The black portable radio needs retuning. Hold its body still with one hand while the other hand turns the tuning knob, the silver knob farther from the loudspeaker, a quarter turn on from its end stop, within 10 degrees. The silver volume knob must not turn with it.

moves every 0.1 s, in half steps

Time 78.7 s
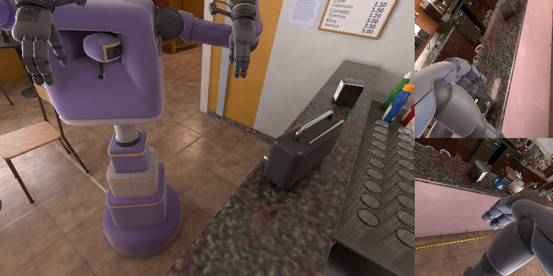C537 R419542364501600500514500401082t517489604i526592607m507592607e339506385 L522548399500600501486499599082t517511604i526408607m507408607e541547478

R497498503 L497496503
Lt500502499i500498499m500498499
Lt500508497i500492496m500492496
L497498503t499514492i500485491m500485491
Lt498516489i500484489m500484489
Lt499513490i500486490m500490492
Lt499508493i500492493m500492493
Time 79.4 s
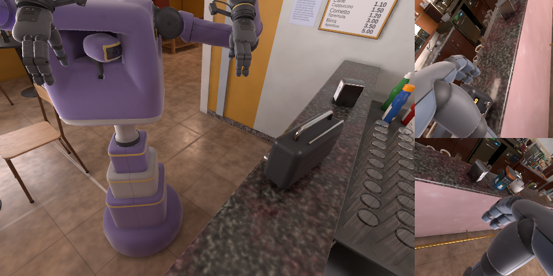C537 R419542364500600500514500401082t517489604i526592607m507592607e339506385 L522548399500600501486499599082t515527594i526391596m507391596e541547478

Lt500504496
hold
Rt500501500i500499500m500499500 Lt501500499i500501501m500501501
R499504504500504494500t500511501i500488500m500488500 L515498493500496500500t502498501i500502501m500501501
R504512507501508485500 L542502479497488499500t501492505i500508504m500504502
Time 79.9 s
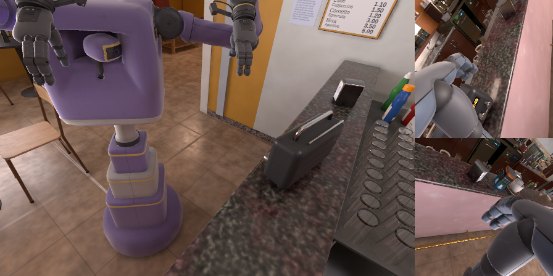C537 R420543364502600500513500401082t517492605i526589607m507589607e338507385 L523548398500600501485499599082t516530591i526388593m507388593e541546478

R508520510501512478500t500515501i500489500m500489500 L565506467497480499500t501498502i500503502m500501501
R511528513502516476500t500513500i500489500m500489500 L579508458497476499500t500491506i500509504m500504502
R513530514503518472500t500507500i500488500m500488500 L586508454497474499500t500502499i500499500m500498500
R513530514504518469500t500508500i500494500m500497500 L588508455495474498500t500497502i500504502m500502501
R513532514503518472500t500504500i500496500m500496500 L590506455495472498500t500505497i500497499m500497499e489374498
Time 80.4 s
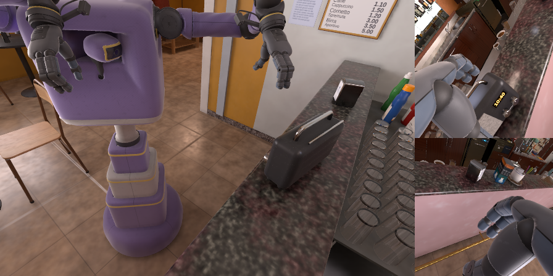C537 R424550367526596501499501400047t517508606i526571607m507571607e336514382 L545551386501600499464501593082t517525595i526392596m507392596e542530480

R513532514503518472500t500510499i500494499m500497499 L590506453495472498500
R513532514502518470500t501520497i500485497m500492499 L588506449495474498500
R515534514502518470500t500506499i500494499m500497499 L588508449495474498500
R513532514503516472500t500494501i500502501m500502501 L578514455496476499500
R511526515502514476500i500505501m500505501 L565524461496480499500
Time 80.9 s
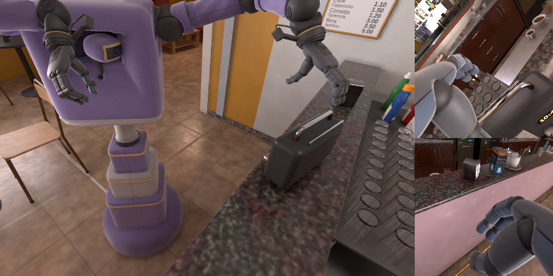C537 R430559370552585497483507402030t517520605i526565606m507565606e336525380 L571555373502600497442504581082t517529593i526390595m507390595e537509467

R508520512502512480500 L540534476497488499500
R508516510502510482500 L516542490
R504510507502506487500 L502532499
R500504506501502496500 L497514503
hold
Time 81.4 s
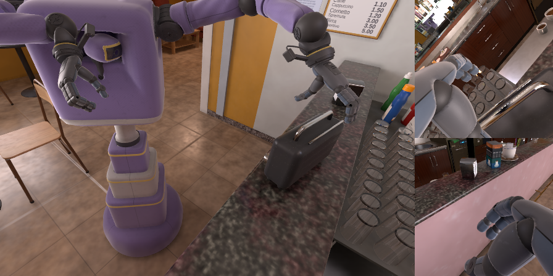C537 R432564372562578494476511404041t517512606i526569607m507569607e337530379 L577564369503600496438505578082t517529593i526390595m507390595e536511460

hold
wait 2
R496496501
R494496502 L493492504
hold
hold
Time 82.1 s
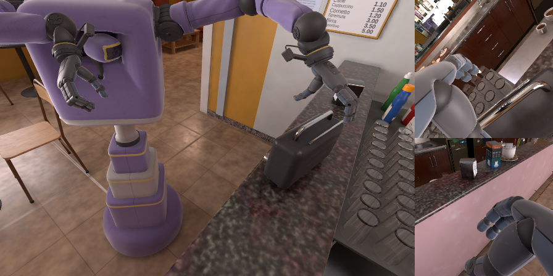C537 R432563372562578494476511403041t517512606i526569607m507569607e337530380 L576564369503600496438505578082t517529593i526390595m507390595e536511461

R497496503
L497496503
Lt500499501i500502502m500502502
L499508504t500497501i500503501m500501500
L503528508t500499500i500501501m500501501
L507544508500498500500t500497502i500503502m500502501
L507552508t500493505i500507503m500504502
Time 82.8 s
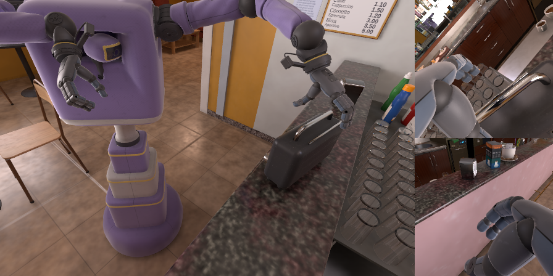C537 R432563372562578494476511403041t517512606i526569607m507569607e337530380 L577570370503600496437505578082t517527594i526392596m507392596e537513460

L504550505t500501499i500500501m500500501
L501548504499500498500t500502499i500498499m500498499
L501538502
L498530501i500499499m500499499
L496516501
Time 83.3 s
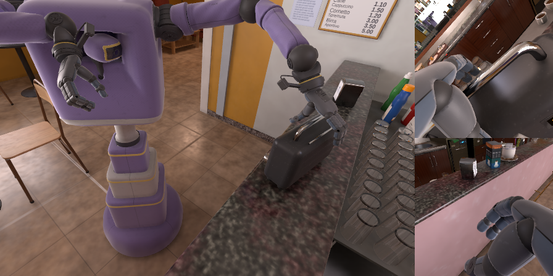C537 R432563372562578494476511403041t517512606i526569607m507569607e337530380 L579583370504600496437505578082t517527594i526392596m507392596e538516458

hold
L497498503
hold
Li500502502m500502502
Li500505504m500505504
hold
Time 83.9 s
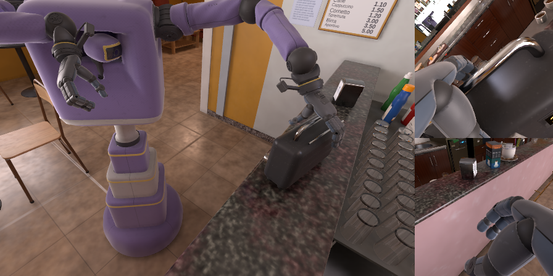C537 R432563372562578494476511403041t517512606i526569607m507569607e337530380 L579583370504600496437505578082t517527594i526394598m507394598e538517458

Li500505504m500505504
Li500505503m500505503
Li500506503m500506503
Li500506503m500506503
Li500505503m500505503
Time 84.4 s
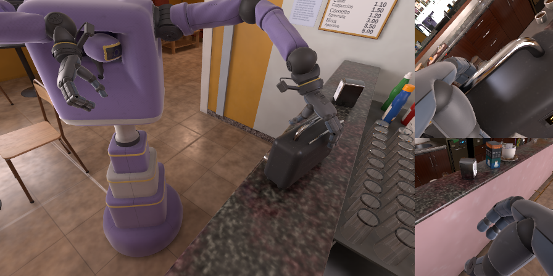C537 R432563372562578494476511403041t517512606i526569607m507569607e337530380 L579583370504600496437505578082t517527594i526403604m507403604e538517458

Li500504503m500504503
Li500504502m500504502
Li500505502m500505502
Li500505501m500505501
Li500504500m500504500
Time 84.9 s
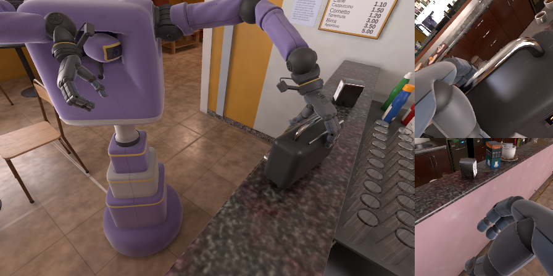C537 R432563372562578494476511403041t517512606i526569607m507569607e337530380 L579583370504600496437505578082t517527594i526410607m507410607e538517458

Li500505500m500505500
Li500505500m500505500
Li500505500m500505500
Lt500498501i500502500m500501500
Lt500489507i500510501m500505501
Lt500479510i500518500m500509501
Lt501474511i500523499m500512501
Li500523499
Lt500476508i500525498m500514500
Lt500479507i500526498m500515500
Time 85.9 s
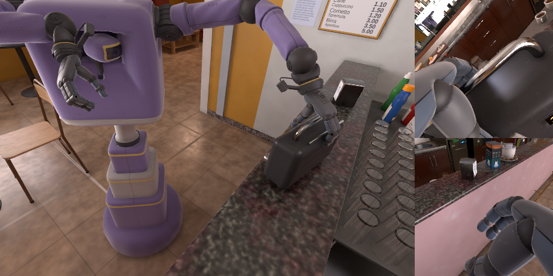C537 R432563372562578494476511403041t517512606i526569607m507569607e337530380 L579583371504600496437505578082t518518600i526414607m507414607e538517458

L497494503
L499490503
L497482503
L497472503t499482506i500527498m500516500
L496462499
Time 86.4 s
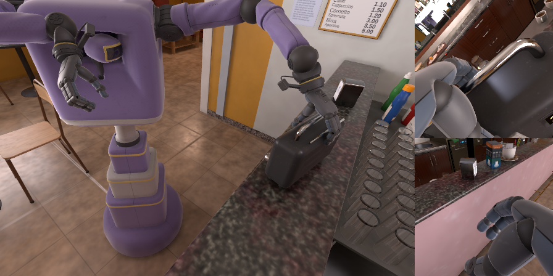C537 R432563372562578494476511403041t517512606i526569607m507569607e337530380 L579582371503600497437505578082t518518600i526414607m507414607e538516459

L494458500
L492460501t498483505m500517500
R494498502
hold
Lt497486503i500529498m500518500
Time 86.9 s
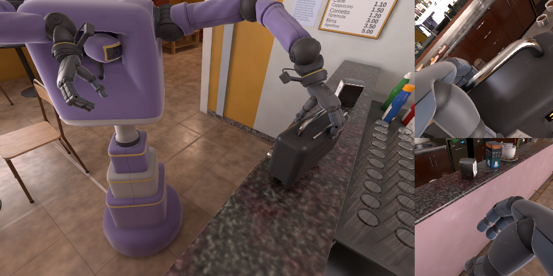C537 R432563372562578494476511403041t517512606i526569607m507569607e336530380 L579577370504600496437505578082t519514603i526413607m507413607e538515459

L495488504t496488502i500527498
R500500500500504494500 L484482501498498501500
R507502496501508485500 L466478499500496500500
R514504491501512478500 L447472495500494500500t495490502i500529498m500520500
R517504488502514476500 L436468492500492500500
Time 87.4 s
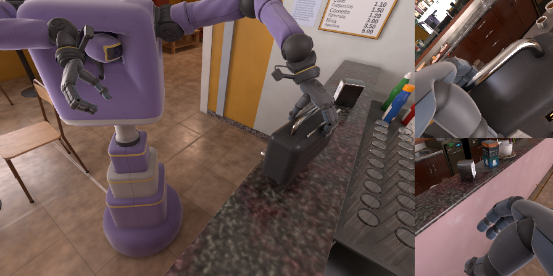C537 R435564369570570490471515405041t517512606i526569607m507569607e337534379 L571575369504600496434505575082t518512603i526413607m507413607e537512460

R517506488504516473500 L423464490500492500500t495491502i500531498
R519506487503516472500 L412460490500490500500
R521506487502516470500 L405458488501488502500
R521506487502518470500 L404456486501488502500
R521508487503518472500 L404458486500488500500t497490502
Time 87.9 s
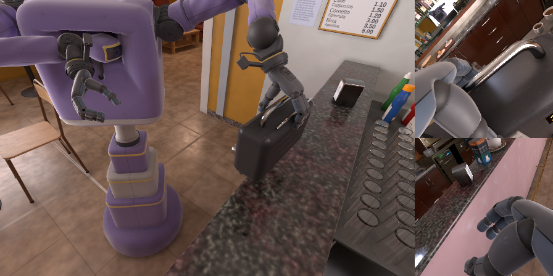C537 R442566364584550479462528412041t517512606i526569607m507569607e341543380 L548566365504600497427505568082t517514603i526414607m507414607e532502457

R521508487503516472500 L403458487498488501500
R521506487503516472500 L403458489499488503500
R521506488502516470500 L403456487501488502500
R523506488502516470500e524522509 L403458487500488500500e464474457
R523506486503516472500e530482500 L403460487500488500500e475494458
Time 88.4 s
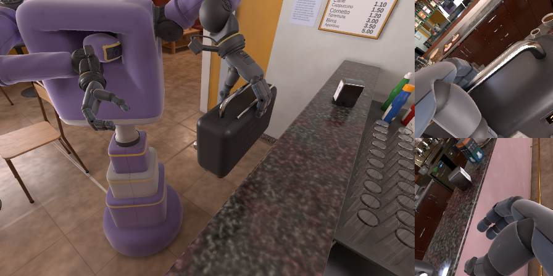C537 R449568360591526467459542419041t517512606i526569607m507569607e346553382 L522557360505600497419506559082t517513603i526414607m507414607e522491448

R523506486503516472500e534444495 L407460487501488502500e481508456
R523506486505518471500e541432497 L409460489501490502500e482514453
R519504487504516473500e544440504 L418460490498492501500e480512454
R515504489502514476500e542454507 L429466490498492501500e478506459
R511502490504512480500e537468509 L442470492498494501500
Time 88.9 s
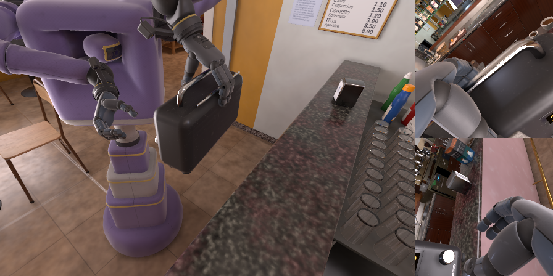C537 R456570355589505455460554426041t517512606i526569607m507569607e357538382 L501550356505600497414506551082t518513603i526414607m507414607e517493436

R510500492503510484500e530480509 L454476496501496502500t497490502m500519500e478498474
R506498498501506491500e523490507 L470480500
hold
hold
hold
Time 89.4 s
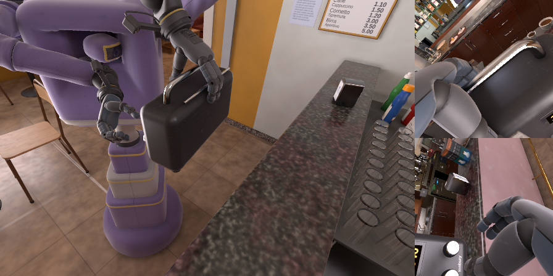C537 R457570354587500451460557428041t517512606i526569607m507569607e362535383 L497548356505600498414505550082t518513603i526414607m507414607e514493433

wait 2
Lt496489503
R495496504
hold
R495496504499500498500 Lt497488503
hold
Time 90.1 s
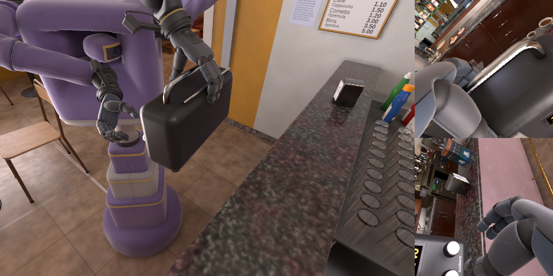C537 R457570354588500452460557428041t517512606i526569607m507569607e361535383 L497548356505600498414505550082t517516602i526415607m507415607e514493433

hold
R511494488501500497500e503512501
R523490473505500496500e510524503 Li500528498
R533488466507500496500e517530507
R536490464504500494500e525532511
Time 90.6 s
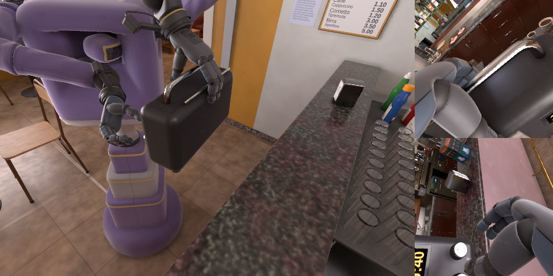C537 R462569349587499451462560430041t517512606i526569607m507569607e363539384 L497548355504600498414505550082t518515602i526414607m507414607e514493433

R536492471502500495500e530526513
R533494478e532516514
R526494485e532512514
R518496492e525512512
R508496497e515510507
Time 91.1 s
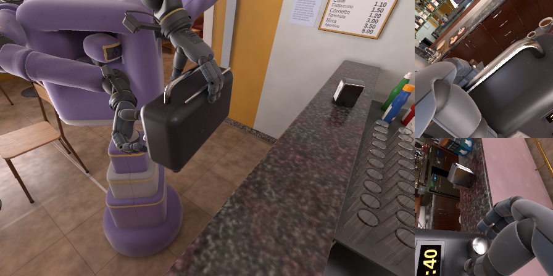C537 R471568342587498451463562431041t517512606i526569607m507569607e371544387 L497548356504600498414505550082t518515602i526414607m507414607e514493433

hold
hold
hold
Rt500507500i500495500m500495500
hold
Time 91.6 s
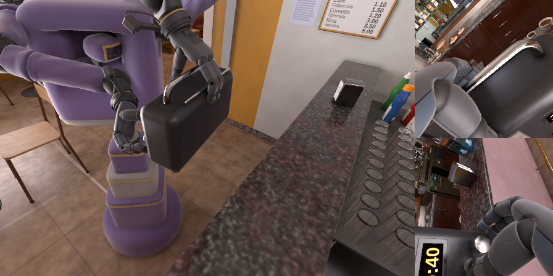C537 R472568342587498451463562431040t517513606i526568607m507568607e371544387 L497548355505600498414505550082t518515602i526414607m507414607e514493433

Ri500495500m500495500
Rt500505500i500495500m500495500
Rt500504500i500495500m500495500
Rt500504500i500495500m500495500
Rt500505500i500495500m500495500
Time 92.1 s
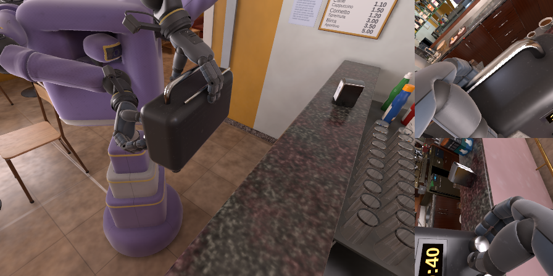C537 R472568342587498451463562431022t517521606i526559607m507559607e371544387 L497548355504600498414505550082t518515602i526414607m507414607e514493433

Ri500495500m500495500
Rt500500499i500495500m500501500
Rt501511497i500493498m500496499
Rt502523492i500486494m500492497
Rt503531487i500480490m500489495
R497496503505500496500
R497496503516500490500i500480491m500488496
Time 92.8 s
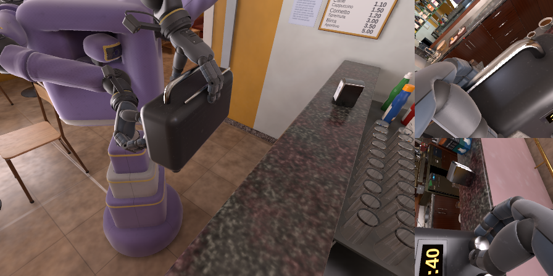C537 R472568342587498451464565433017t517524605i526557606m507557606e371544387 L497548356504600498414505550082t518515602i526414607m507414607e514493433

R495498504528500484500t503529488
R494496502539500478500
R494496502550498472500
R496496501557498468500
R497496503559500467500e483496493
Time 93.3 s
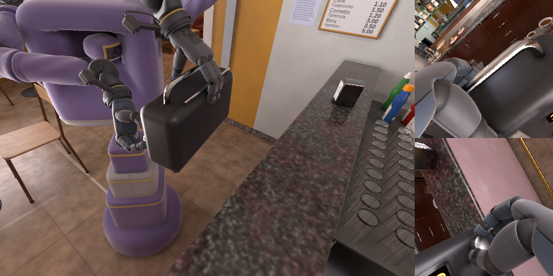C537 R472568342587499451484594469017t517524605i526557607m507557607e367546386 L496548355505600498414505550082t518515603i526414607m507414607e514493433

R495496504560500465500e482490491
R494494502560500465500e480492492
R494498502561498467500e483494493
R494496502559498467500e484496495
R494496502555500469500e490504497
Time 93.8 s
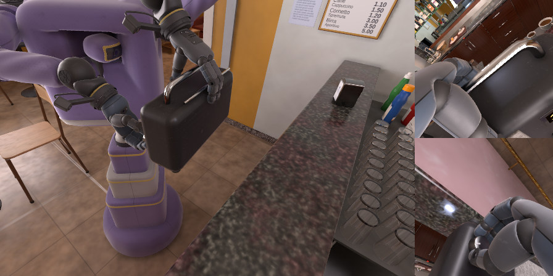C537 R471568342587499451515596525017t517524605i526557607m507557607e361544384 L496548355504600498414505550082t518515603i526414607m507414607e514493433

R494496502549500471500e493506498
R495498504544500474500e496508499
R495498504535500480500e500510500
R495498504525498485500 L497490503500498500500
R495498504514500491500e503506501
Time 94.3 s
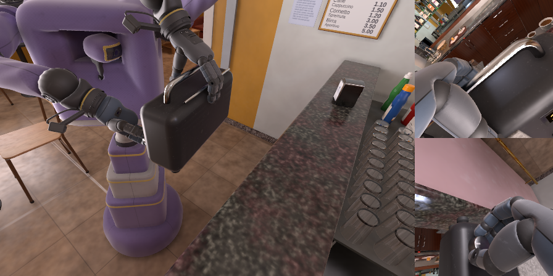C537 R471568341587498452532577555017t517524605i526557607m507557607e360546383 L496548355504600498413505550082t518515603i526414607m507414607e514493433

Rt502526490i500481492m500490496
Rt502529488i500480490m500488495
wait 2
R495496504t501516495i500489496m500494498
Rt501500500i500501500m500501500
Rt500498500i500502500m500502500
Rt500496500i500504500m500504500
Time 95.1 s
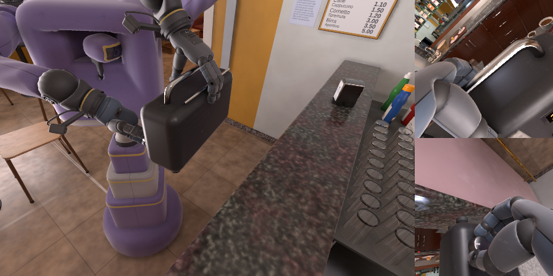C537 R471568341587498451532577555021t517522606i526559607m507559607e359545383 L497548355504600498413505550082t518515603i526414607m507414607e514493433

Rt500490500i500510500m500510500
Rt500489500m500512500
Rt500493500i500506500m500507500
Rm500502500
hold
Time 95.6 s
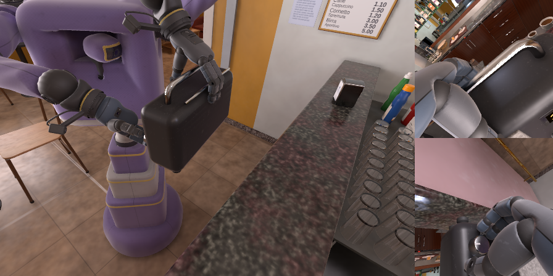C537 R471568341587498451532577555041t517512606i526569607m507569607e359545383 L497548355505600498413505549082t518515603i526414607m507414607e514493433

Rm500499500
R488496508t500501500
R474498517
R456496526 L504492505498502501500
R440496535 L520498508498504501500
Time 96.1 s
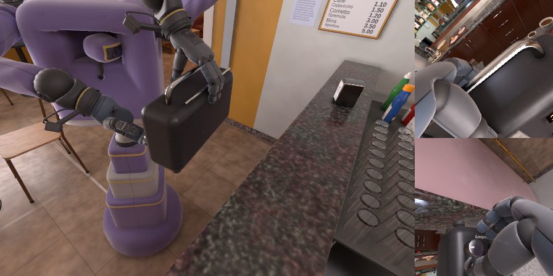C537 R468568343587498451532577555040t517513606i526568607m507568607e353544381 L497548355504600498413505550082t518515603i526414607m507414607e514493434

R431498540 L542504513499506498500
R428498543502498499500 L560510515499508498500
R434498542 L572514518500508500500
R443498536 L585518520500510500500
R462498526 L591522520500512500500
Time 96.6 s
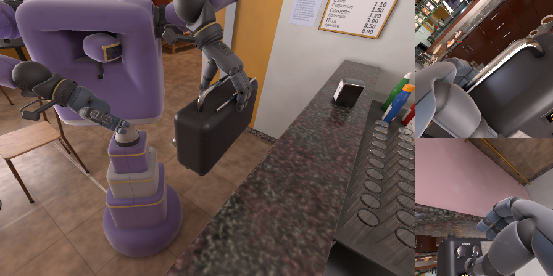C537 R449568354587498452532577556039t517513606i526568607m507568607e333537380 L515554359505600497418505556082t518515603i526414607m507414607e525499443

R483496512 L596522520500512500500e547552545
L596522520498512501500e541550545
L596522520498512501500
R496498506 L592520522499514498500
L594518521499514498500
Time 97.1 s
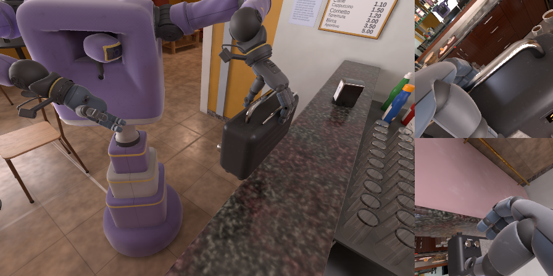C537 R447568355588498452532577556039t517513606i526568607m507568607e331537380 L542563364504600497425505566082t518515603i526414607m507414607e536512457

R495496504 L594520521500512500500
L594522521500512500500
L591522520499512498500
L587518519497512499500
L575518517498510501500
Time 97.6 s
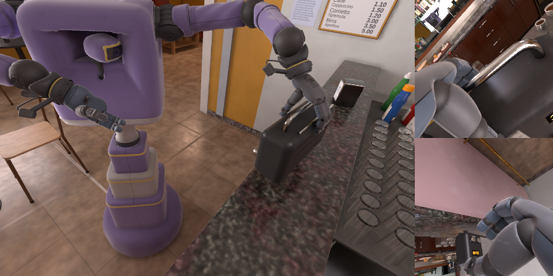C537 R447568355588498452532577556039t517513606i526568607m507568607e331537380 L569572369504600496434505575082t518515603i526414607m507414607e540521463

L560520514500508500500
L537520509499506498500
L512522504
L497516503
L493506504
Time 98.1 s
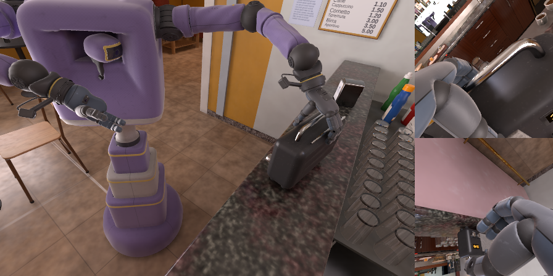C537 R447568355588498452532577556039t517513606i526568607m507568607e330537380 L579581370504600496437506578082t518515603i526414607m507414607e540523461

L495498504
L495500504
L494500502
hold
hold
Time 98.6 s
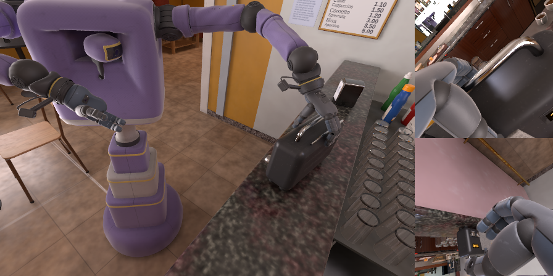C537 R447568355588498452532577556039t517513606i526568607m507568607e331537380 L579583370503600495437506577082t517515603i526413607m507413607e540524461

hold
L492502503t500494502i500515501m500510501
Lt500501500i500501500m500501500
Lt500502498i500498500m500498500
Lt500504497i500497500m500497500
Lt500506496i500488495m500489495
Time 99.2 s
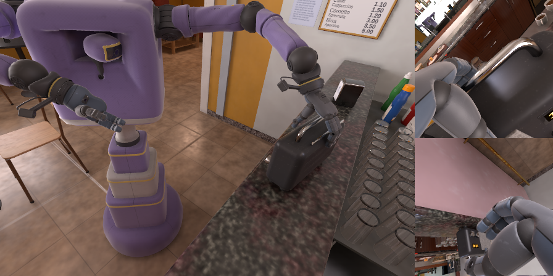C537 R447568355588498452532577556039t517513606i526568607m507568607e331537380 L579583370503600495437506577082t517519600i526409606m507409606e540524460

Lt501510494i500484491m500488494
Lt497504497i500484490m500487492
Lt499500499i500492495m500493495
Li500499499m500499499
hold
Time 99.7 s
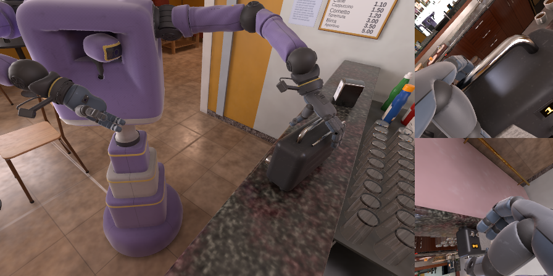C537 R447568355588498452532577556039t517513606i526568607m507568607e331537380 L579583370504600496437506578082t516523597i526395598m507395598e540524461

L497490503t501500500
L498476505
L496460506
L494448506
L494436506
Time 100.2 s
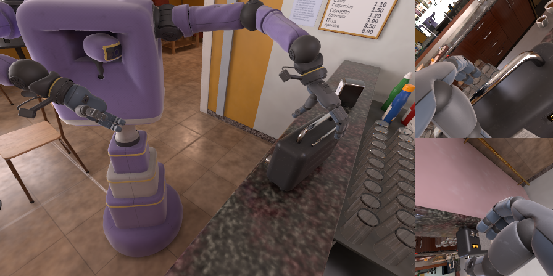C537 R447568355588498452532577556039t517513606i526568607m507568607e331537380 L579574371504600496437506578082t517523597i526396599m507396599e540522462

L494426506
L494424506
L494426506
L494436506
L496448506
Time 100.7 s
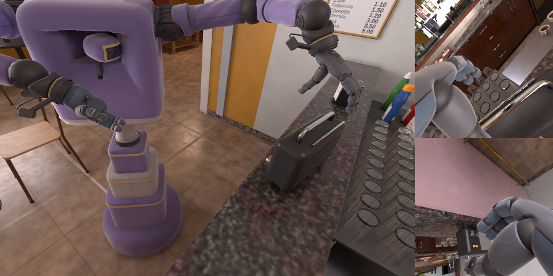C537 R447568355588498452532577556039t517513606i526568607m507568607e331537380 L578556372504600496437506578082t517523597i526396599m507396599e539517464

L496466506
L495482504
hold
hold
hold
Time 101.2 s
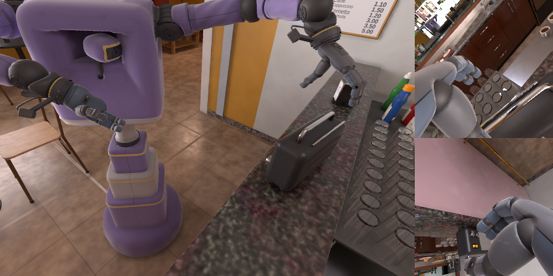C537 R447568355588498452532577556039t517513606i526568607m507568607e331537380 L578553372504600496437506578082t517523597i526396599m507396599e539516464

hold
hold
hold
hold
hold
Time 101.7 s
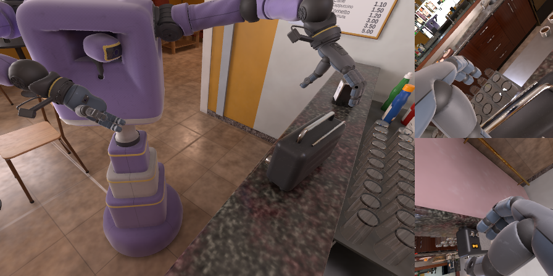C537 R447568355588498452532577556039t517513606i526568607m507568607e331537380 L578553372504600496437506578082t517523597i526396599m507396599e539516464

done
